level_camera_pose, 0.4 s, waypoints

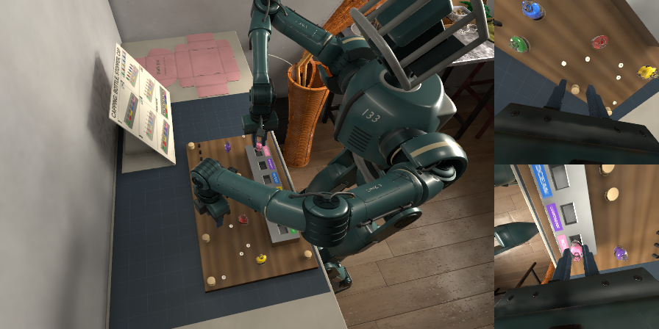R 42 818 752, 0 100 0, -98 0 -21, 21. L -94 817 457, 1 100 -1, 60 -1 -80, 38. Base. Camera 914, 0 78 62, 100 0 0
R511705438500600500402500479021 L477704364501600499560499420038 B500500500

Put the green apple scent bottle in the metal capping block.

R510712438500600500402500479000 L468706389500600500579500439038
